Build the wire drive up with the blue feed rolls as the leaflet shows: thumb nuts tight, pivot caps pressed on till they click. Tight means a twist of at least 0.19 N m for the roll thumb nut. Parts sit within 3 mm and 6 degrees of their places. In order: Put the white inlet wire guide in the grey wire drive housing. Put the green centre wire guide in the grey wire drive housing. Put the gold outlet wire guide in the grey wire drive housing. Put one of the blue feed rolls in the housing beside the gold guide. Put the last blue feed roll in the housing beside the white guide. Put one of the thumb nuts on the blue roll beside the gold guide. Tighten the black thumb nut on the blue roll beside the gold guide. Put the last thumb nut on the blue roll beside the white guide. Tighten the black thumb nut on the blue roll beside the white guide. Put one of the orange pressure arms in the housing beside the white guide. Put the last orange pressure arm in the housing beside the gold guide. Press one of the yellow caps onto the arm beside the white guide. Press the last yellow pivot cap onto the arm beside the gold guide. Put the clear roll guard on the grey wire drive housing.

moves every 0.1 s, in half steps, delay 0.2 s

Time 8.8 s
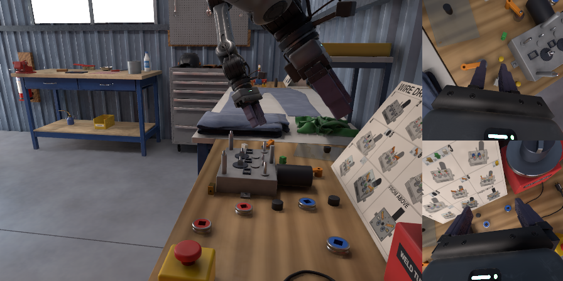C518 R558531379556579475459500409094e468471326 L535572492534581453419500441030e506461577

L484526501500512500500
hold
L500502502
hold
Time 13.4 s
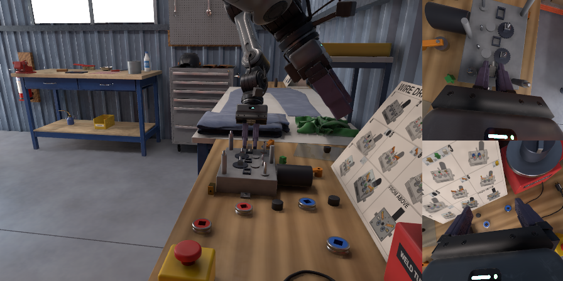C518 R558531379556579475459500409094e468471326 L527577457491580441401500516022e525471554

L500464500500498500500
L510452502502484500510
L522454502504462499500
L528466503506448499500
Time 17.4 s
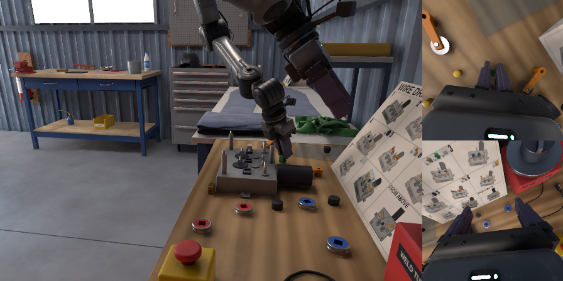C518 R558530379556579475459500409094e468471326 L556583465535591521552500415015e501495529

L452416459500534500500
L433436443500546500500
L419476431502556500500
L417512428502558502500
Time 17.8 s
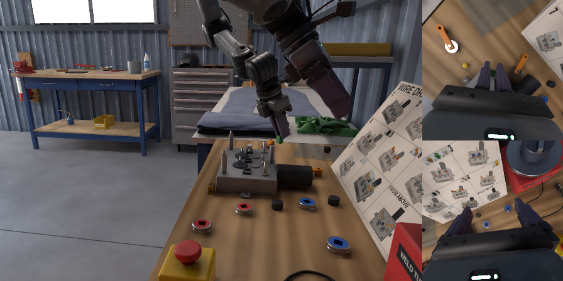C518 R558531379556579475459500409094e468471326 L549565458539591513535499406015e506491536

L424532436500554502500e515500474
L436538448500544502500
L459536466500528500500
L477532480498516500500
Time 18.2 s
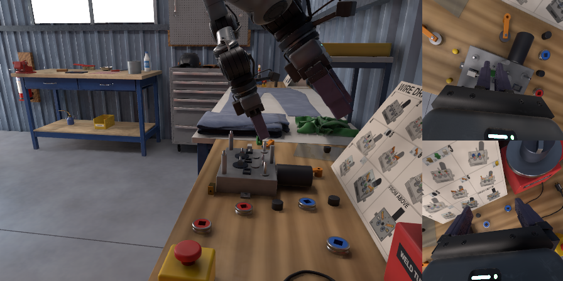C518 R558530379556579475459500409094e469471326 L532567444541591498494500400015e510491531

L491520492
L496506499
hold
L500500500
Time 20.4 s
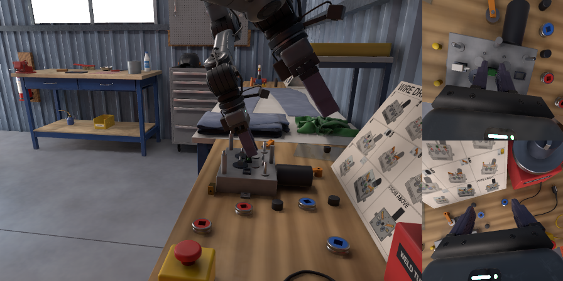C518 R548535385548585479484485402066e459480334 L527572441540591493485499401024e511490531

R412574551485436536500e468530541 L523466608472450507500
R414574552488434534500e477526537 L527470612469446503500e441464615
R414574550492432535500e493518525 L529472613468446498500e443452606
R412574549494432533500e512508514 L530472615468446496500
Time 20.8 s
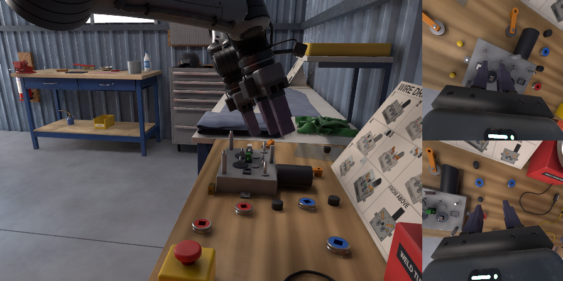C518 R529550395531594486536475410031e453486342 L532563460539592489516482403024e501485555

R414576548499432530500e524502504 L533474613469446492500
R417576546501432529500e530504503 L533478613472446489500
R424572541504438525500e530504505 L530482607474450487500
R434566537504448521500e527502509 L527486596478456486500
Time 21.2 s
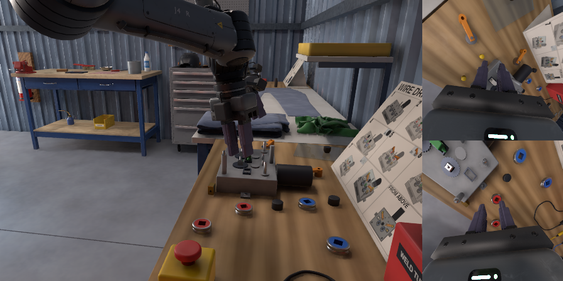C518 R510566406513599495581486443030e458487343 L538557485547587485551460424024e492471574

R457560523503466515500e523502508 L523494577484464487500
R477550512503482507500e517502505 L516502558488474488500
R493526503 L509504530493486493500
R498508500502498500500 L500502510
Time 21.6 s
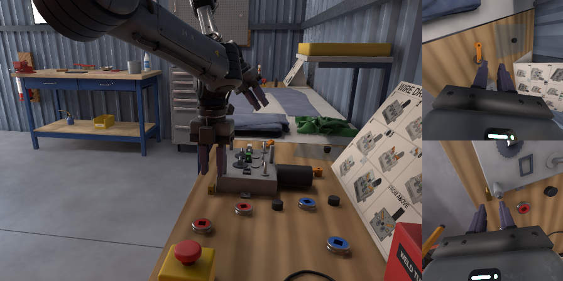C518 R498581413501600499596499473030e463488345 L544555504559580489566444450024e488463581

hold
hold
hold
hold
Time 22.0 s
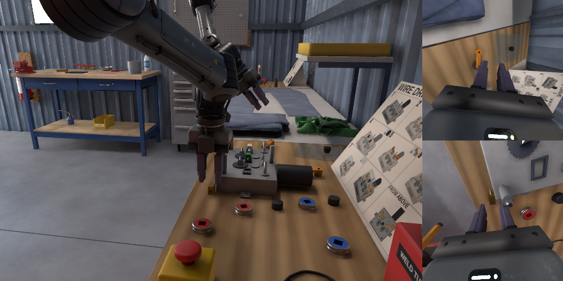C518 R498583413500600500597500475030e463488345 L544555507561579490567442454024e488463581

R502516500
R502532502
R500532502
R500526502
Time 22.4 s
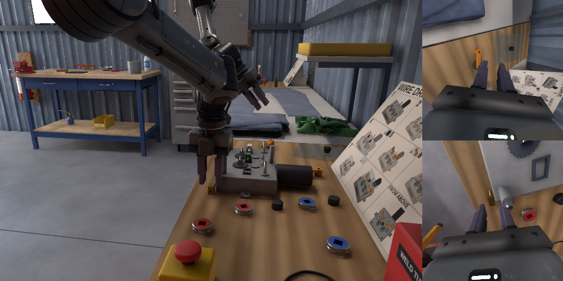C518 R498586413500600500597500475030e464488346 L544555507561579490567442454024e488463581

R500516500e511500504
Re510500500
hold
R498498500500502502470 L500500500
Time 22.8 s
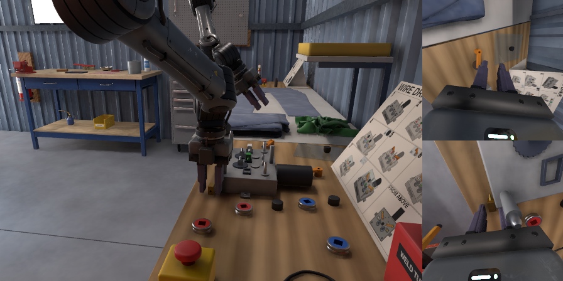C518 R498590413500600500597500475030e467488346 L544555507561579490567442454024e488463581

hold
R500500500500500500500
R500502500
hold
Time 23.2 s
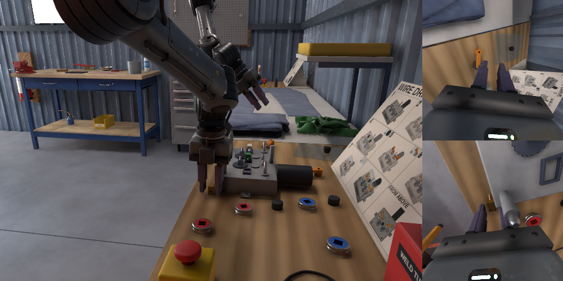C518 R498590413500600500597500474029e466489347 L544555507561579490567442454024e488463581

hold
R500496500
R500478500
R500454500
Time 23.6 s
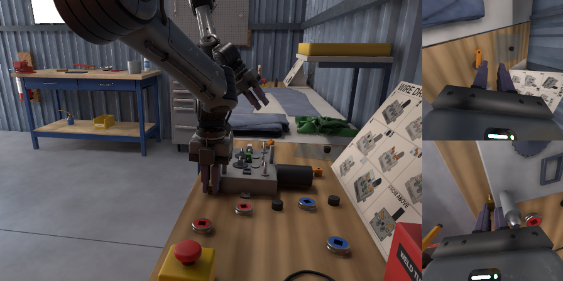C518 R498590413500600500597500474013e466489346 L544555507561579490567442454024e488463581

R500430502
R502416502
R504418501
R506428501
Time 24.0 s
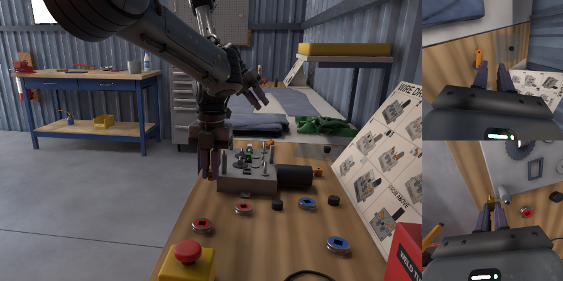C518 R498575414500600500597500474013e463488345 L544555507561579490567442454024e488463581

R511436504500498500500e553496510
R533452510500496500500e621472493
R557468508498494502500e643458497
R566488516499492504500e626458510
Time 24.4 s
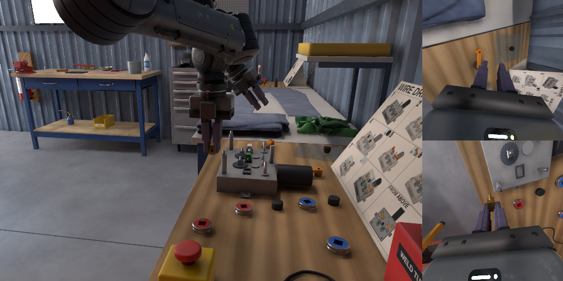C518 R501561415501600501597499476013e474486346 L544555507561579490567442454024e488463581

R566522520500492502500e597464515
R562552517500494500500e561482521
R550560513500494500500
R535556510
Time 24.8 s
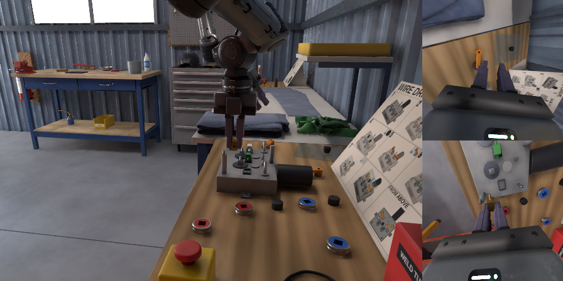C518 R515565418500600500598500481013e496480349 L544555507561579490567442454024e488463581

R521544506
R510530502502498498500
R502514500
R500504500
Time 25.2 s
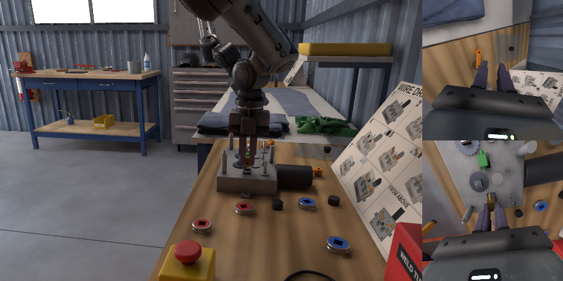C518 R521575420500600500599500484013e497481353 L544555507561579490567442454024e488463581

R500500500
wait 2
R500504500
R498506500
R498506500
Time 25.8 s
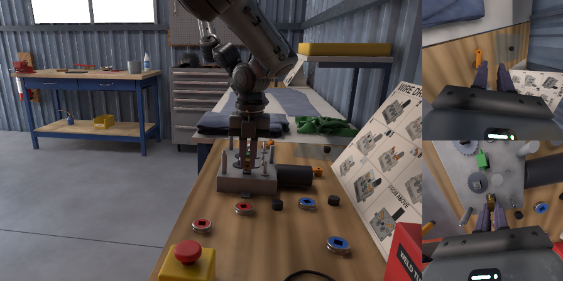C518 R521576420500600500599500484013e497481352 L544555507561579490567442454024e488463581

R500508500498500500500
R500508500
R500506500
R500506500
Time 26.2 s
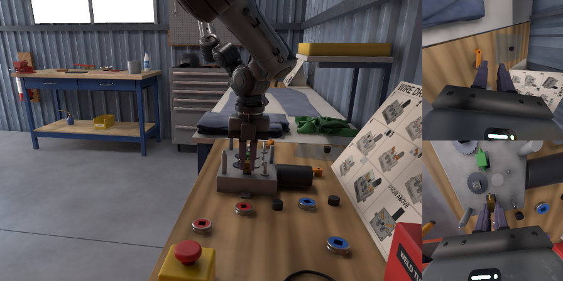C518 R521578420500600500599500484013e497481353 L544555507561579490567442454024e488463581

R500506500
hold
hold
R500504500500500500514
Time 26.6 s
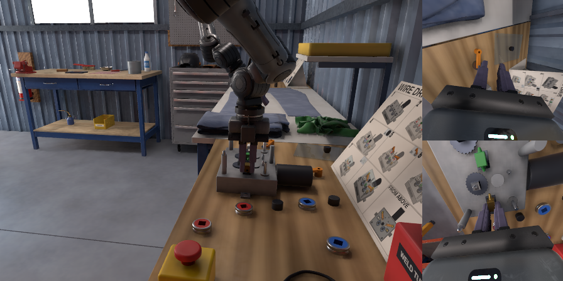C518 R521579420500600500599500484013e497482353 L544555507561579490567442454024e488463581

R500504500500500500509
hold
hold
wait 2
R500492500
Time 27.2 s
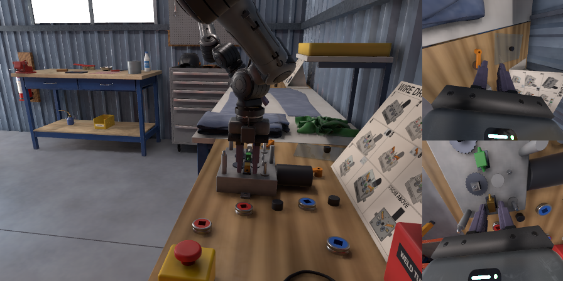C518 R521579420500600500599500484022e497482353 L544555507561579490567442454024e488463581

R500472500
R506454491502502498531
R522452467510512492500
R539466442515520486500
